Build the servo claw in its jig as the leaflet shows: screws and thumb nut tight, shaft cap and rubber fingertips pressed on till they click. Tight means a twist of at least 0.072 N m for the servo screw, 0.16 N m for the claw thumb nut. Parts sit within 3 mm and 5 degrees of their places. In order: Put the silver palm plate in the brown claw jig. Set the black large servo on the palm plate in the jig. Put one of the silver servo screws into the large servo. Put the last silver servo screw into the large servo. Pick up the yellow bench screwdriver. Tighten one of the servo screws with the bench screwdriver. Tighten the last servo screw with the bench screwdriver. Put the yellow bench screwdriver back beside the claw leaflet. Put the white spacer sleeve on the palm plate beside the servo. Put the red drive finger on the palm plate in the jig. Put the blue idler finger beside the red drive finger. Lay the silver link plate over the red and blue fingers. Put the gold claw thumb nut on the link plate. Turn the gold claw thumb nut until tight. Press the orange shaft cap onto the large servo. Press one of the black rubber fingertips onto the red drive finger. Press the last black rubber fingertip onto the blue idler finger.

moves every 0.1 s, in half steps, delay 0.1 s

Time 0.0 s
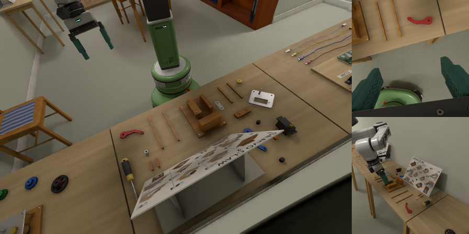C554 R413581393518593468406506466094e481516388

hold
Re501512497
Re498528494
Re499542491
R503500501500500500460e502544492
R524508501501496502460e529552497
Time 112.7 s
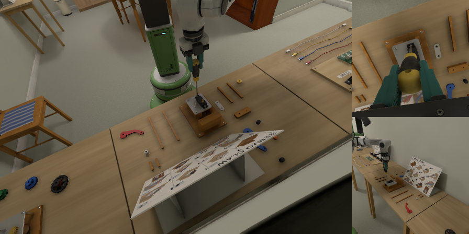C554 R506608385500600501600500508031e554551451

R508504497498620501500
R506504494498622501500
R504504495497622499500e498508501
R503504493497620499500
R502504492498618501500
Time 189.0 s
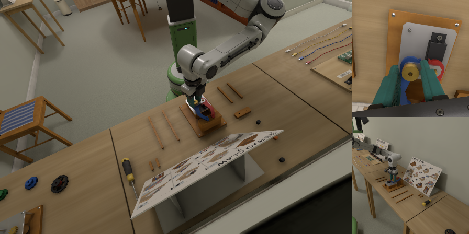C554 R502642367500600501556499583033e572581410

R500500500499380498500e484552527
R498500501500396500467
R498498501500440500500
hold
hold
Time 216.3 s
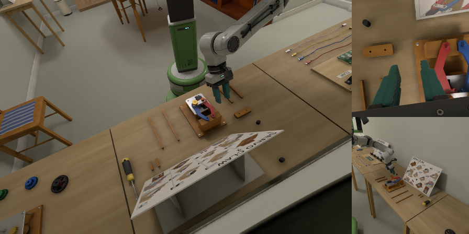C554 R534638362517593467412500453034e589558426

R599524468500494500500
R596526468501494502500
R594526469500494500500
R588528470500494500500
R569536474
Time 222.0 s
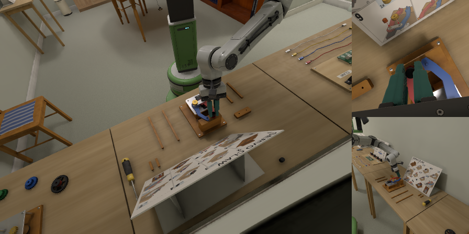C554 R520642348503593463400500491015e583558413

R500518500
hold
hold
R500508500
R500502500503500501514
R500502500503500501509
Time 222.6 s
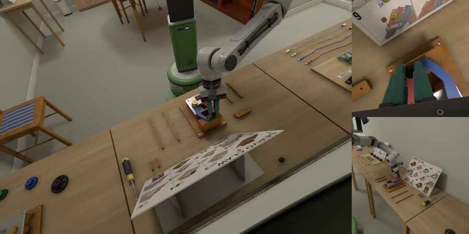C554 R520643348503593463400500491015e583558413

hold
hold
hold
hold
hold
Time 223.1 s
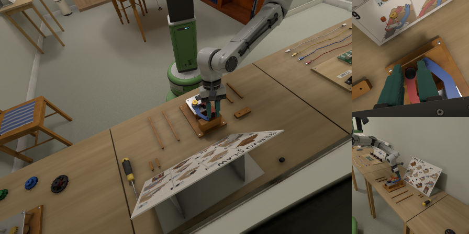C554 R520643348503593464400500491024e582559412

hold
R504468502499490503500
R508442504500478507500
R515452512498454516500
R522480515497430524510
R525500517495418529500
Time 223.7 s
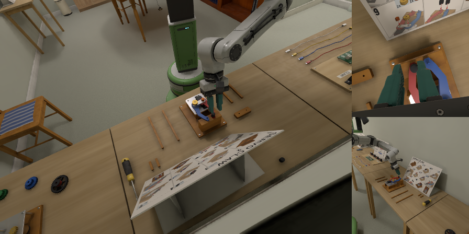C554 R523634350504593464409489461024e585559418

R527508518495416529500
R527512518494416528500
R525512517494416528500
R529512512494418528500
R532512505494418528500
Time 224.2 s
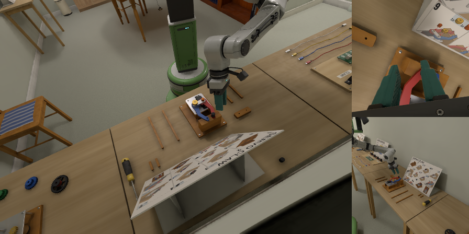C554 R530637354507593464467468411034e585577433

R536512493493416529500
R543512481493416529500
R548512468492418527500
R555512456492418527500
R561512443490418528500
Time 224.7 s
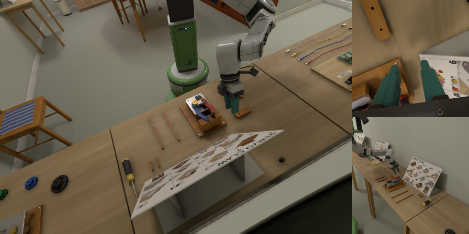C554 R542640348510593464546464419034e578592441

R567512432490418528500
R571512422490418528500
R574510415489418527500
R574510413489418527500e474504438
R574510413487418528500e478492433
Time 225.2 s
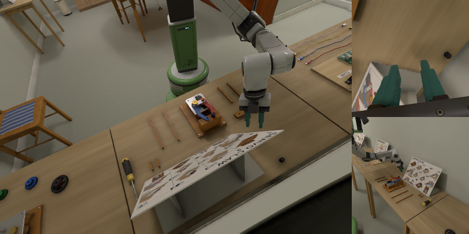C554 R561644328513593465595479478034e569599429

R571512415486422526500e478486431
R566516418487428523500
R555524428489444517500
R542528444491460511500
R525526465494478506500
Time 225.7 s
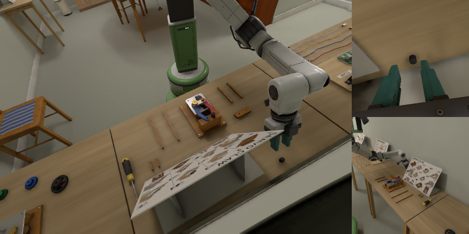C554 R577650309515593465593499536034e563594412

R511518481
R503506491
hold
R499498498
R499498498499500498500
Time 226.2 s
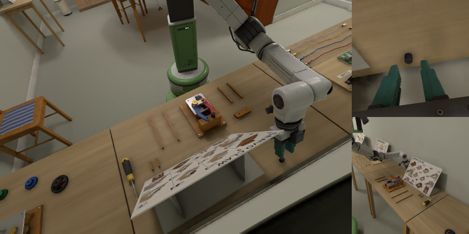C554 R578653306515592465592500539034e562594410

hold
hold
R500518493
R503536486498500501500
R502540484
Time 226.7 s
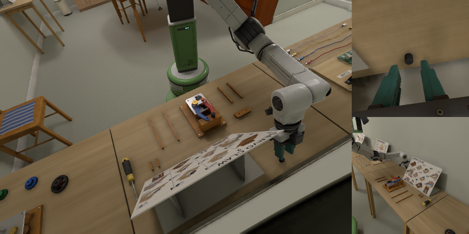C554 R578657304515592464592500539034e560594408

R504534488
R502524489
R503514493
R501504497500500500500
hold
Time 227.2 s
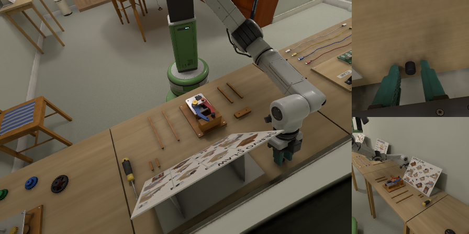C554 R579662302515592464592501539034e558593404

hold
R500500500500500500466
hold
hold
hold
hold
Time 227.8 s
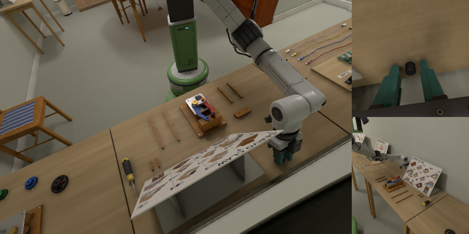C554 R579662302515592464592501539024e558593404

hold
hold
hold
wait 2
R501466502
R499432503
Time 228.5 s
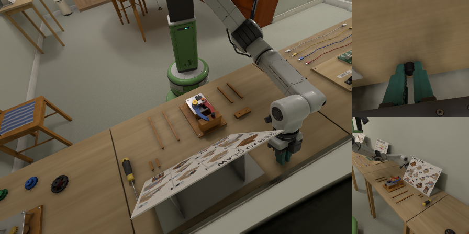C554 R579660302515592464592500539015e558593405

R496406505500502500500e532480515
R488400508503504501500
R481396515503508501500
R469402525503514501500
R454420542506520501500
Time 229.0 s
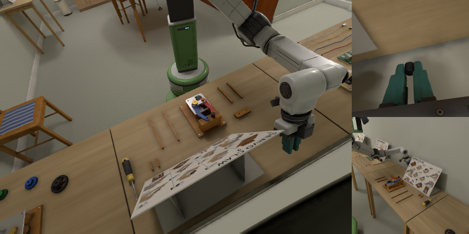C554 R575634306513592464594500534015e566589410

R436442556506526501500
R424472567506532501500e515522545
R416496572506536501500e509530549
R413508574507540503500
R410510574507542503500
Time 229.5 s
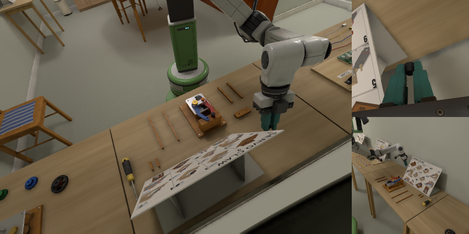C554 R558627321504594465600499509015e569593419

R408510568504544502500
R406510564504546502500
R400510559502552503500e492522527
R397510554498558504500e491520523
R395514545496562505500e488520518
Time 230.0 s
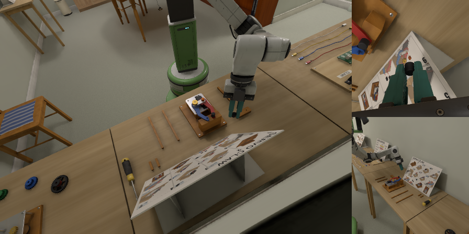C554 R531630339487594469592501462015e567602431

R397518537493562504500e483520511
R417530526493552504500
R443538519495536503500
R469534508497518502500
R489524502
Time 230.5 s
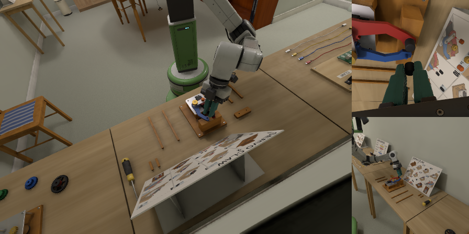C554 R512637346472592472571500429015e562607434

R500512500
hold
hold
hold
R500502500501500502500
R501504502
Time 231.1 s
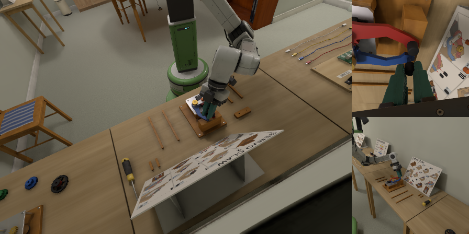C554 R512639346472592473571501429015e562608434

R499508503
R498514501
R499516498
R500516500
R500518500
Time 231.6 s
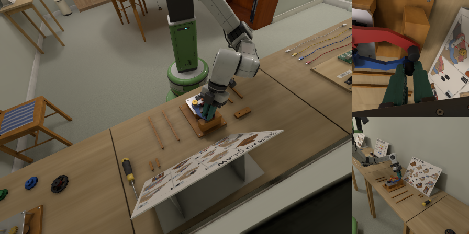C554 R512642346471592473571501429015e561609436

R500518500
R500514500
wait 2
R500506500
R500502500502500499514
R500502500502500499509
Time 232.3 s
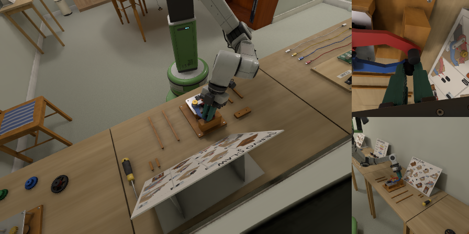C554 R512643346471592472571501429015e560610436

hold
hold
hold
hold
hold
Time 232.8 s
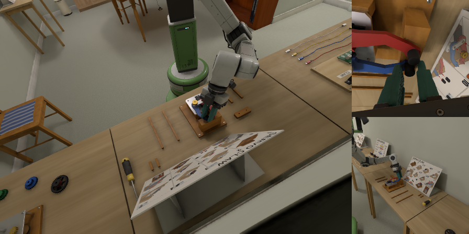C554 R512643346472592473571501429024e560610436

hold
R499466503
R497432509500500500540
R492408520500500500540
R487404528500500500540e527468480
R487410530500500500540
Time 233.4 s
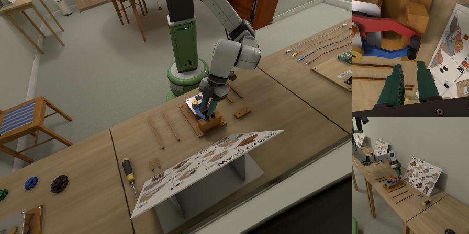C554 R511629349472592473571501429026e565604432

R487426528500500500540
R490452518500500500540
R494474509500502500540
R498490504501502502536
hold
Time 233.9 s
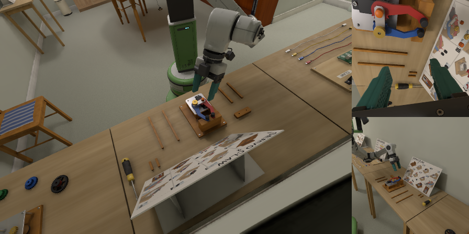C554 R509614354472592473570501429072e567600429

R500498500500500500500
hold
hold
hold
hold
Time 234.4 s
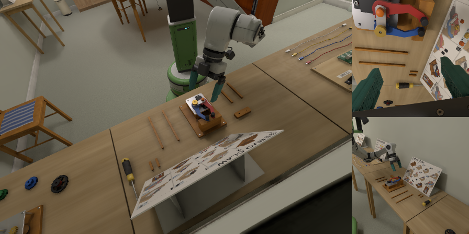C554 R509614354471592473570501429094e568600429

hold
hold
hold
hold
hold
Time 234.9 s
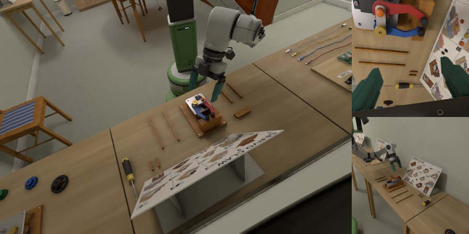C554 R509614354471592473570501429094e568600429

done
